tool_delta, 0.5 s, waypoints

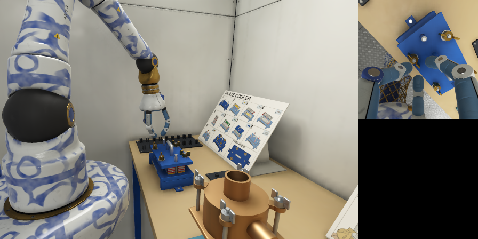R -80 239 717, 11 99 1, 69 -7 -72, 22, tips 0 -19 145, 25 7 148, -11 6 144. Base. Camera 1232, 1 25 97, 100 -2 0

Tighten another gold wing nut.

R509530502506497389503t500498501i494504499m493505503 B500500500
